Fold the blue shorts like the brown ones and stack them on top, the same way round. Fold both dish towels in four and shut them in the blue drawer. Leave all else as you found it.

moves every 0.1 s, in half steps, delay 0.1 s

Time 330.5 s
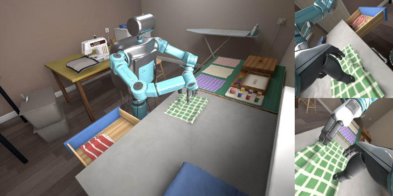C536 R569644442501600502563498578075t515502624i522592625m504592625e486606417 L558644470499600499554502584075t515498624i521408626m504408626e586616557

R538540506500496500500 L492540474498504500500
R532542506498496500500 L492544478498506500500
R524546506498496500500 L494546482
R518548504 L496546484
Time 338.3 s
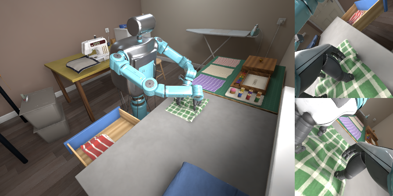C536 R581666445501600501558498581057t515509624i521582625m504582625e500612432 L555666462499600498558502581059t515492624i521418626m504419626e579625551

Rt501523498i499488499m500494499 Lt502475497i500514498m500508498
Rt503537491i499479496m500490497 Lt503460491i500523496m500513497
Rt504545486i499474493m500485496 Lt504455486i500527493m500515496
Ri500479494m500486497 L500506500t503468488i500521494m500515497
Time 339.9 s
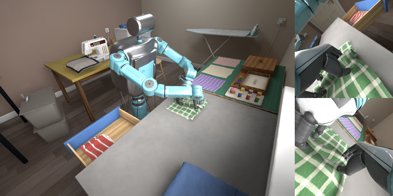C536 R581666444502600503559497581023t516529624i521567626m504568625e499612432 L555666462498600497558503581024t515471624i521433626m504432626e579625551

Rt504537483i499476490m500487495 Lt504466485i499522491m501512495
R500506500i499482492m500490496 Lt504469485i499520492m501511496
Ri500482492m500492497 Li499518492m500508497
R500506500502500500500t504526486i500481492m501491497 L500506502t503474486i499519492m500507498
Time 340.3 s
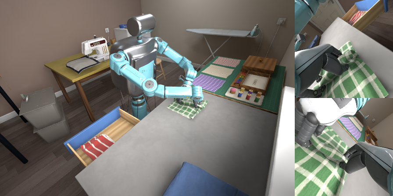C536 R581667444502600503558497581000t516544620i519558622m504560622e499612432 L556666462498600497558504581001t517457620i521442623m505440622e579626552

R500508500i500480492 Lt503473485i499521491m500508497
Rt502527485i497479491m501490496 L500508500498500500500t503473485i499522491m500509497
R500510498t505528485i503478491 Lt503472484m500510496
R500510496500500500500t505528484i503478490m500489496 Lt505471484i502524490
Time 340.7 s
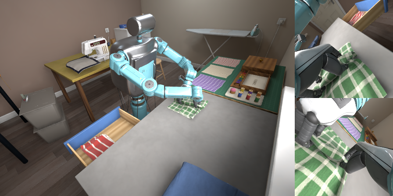C536 R581666445503600504558495581000t515544620i518558623m505558623e499612432 L555666462497600496558505581000t515457621i517441623m504442623e579626552

Rt504529484i501477490 Lm501509497
L502510500502500500500
R498512498500500500500m500489495 L500510502t505469483i501525489m501510496
Rt505530483i501476489
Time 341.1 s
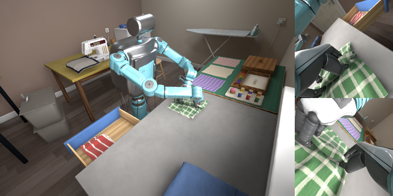C536 R581666445503600504558495581000t515543621i518558624m504558624e499612432 L556666462497600496558505581000t516457621i519442624m504443623e579626552

Rm501489495 L500508502i500525488
R500510498 L500510502500502500500t504468482i499526488m500511495
R498510498m501488495
Rt504531482 L498510502502500500500t504468481
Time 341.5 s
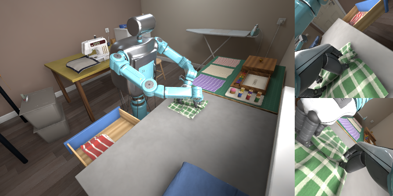C536 R581666444504600505558494581000t516543621i520557624m504557624e499613432 L556666462497600495558506581000t517457622i521442625m504443624e579626552

Lt504467481i498526487
Rt504532482i500476488 Lm501512495
hold
Ri500475488
Rm502488494 Lm501512494
Li498527487
R498506498 L500506502
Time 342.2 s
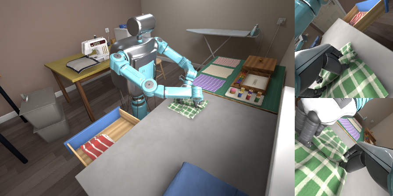C536 R581666444504600505558494581000t516543622i520557624m504557624e499613432 L556666462497600495558506581000t517457622i521442625m503443624e579626552

R498502498 L500500502
R498492498 L500492502t504466480
R498480498 L500480502
R500470500 L500470500t504465480
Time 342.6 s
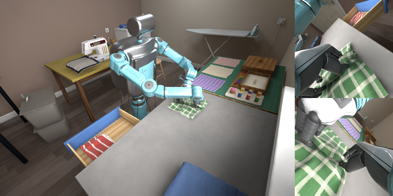C536 R581665444503600504558495581000t516543622i520558625m504557624e498613431 L556665462497600496558505581000t517458622i521442625m503444624e579626552

R502468500 L500466500
R502468500 L500466500
R500466500 L500466498i498528486m501512494
R500468500 L500470498
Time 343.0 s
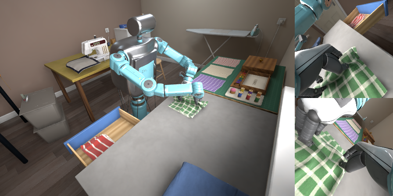C536 R581658444503600504558495581000t516543622i520558625m504557624e498610430 L556658462497600496558505581000t517457623i521442626m503444624e581623552

R500474500 L498474500
R500482500 L500480500t504465479
R500488500 L500488500
R500494502
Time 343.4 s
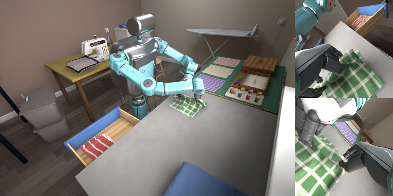C536 R581653444503600504558495581000t516543622i520558625m504557624e498608428 L556652462497600496558505581000t517457623i521442626m503444624e582621551

hold
L500500500
hold
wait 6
R500498500 L500496500
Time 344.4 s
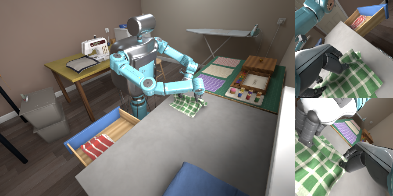C536 R581652444503600504558495581000t516543622i520558625m504557624e498608428 L556652462497600496558505581000t517457623i521442626m503444624e582620551

R500492500 L500492500
R500484500 L500484500
R498476502 L500476500
R498468502 L498466502
